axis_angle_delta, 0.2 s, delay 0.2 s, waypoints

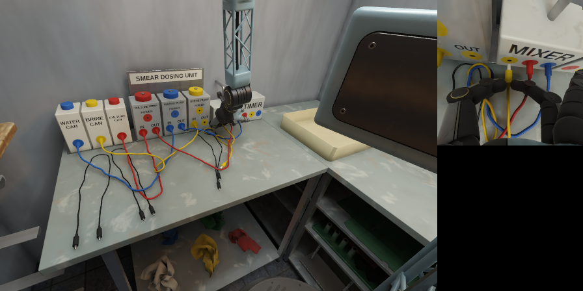R 750 -253 848, 54 -31 -78, -27 -94 19, 6, tips 0 -19 160, 30 125 157, 0 10 163, -30 126 156. Camera 119 391 1332, 59 -58 -56, -67 -74 7

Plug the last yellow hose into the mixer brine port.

position: 1.1 -0.3 0.0; rotation: -0.28 -0.88 -0.39 0.1; gripper: 0.0; thumb: 0.0 2.7 -1.9; index: 0.0 0.2 -0.2; middle: 0.0 -4.0 -3.6; ring: 0.0 0.0 0.0
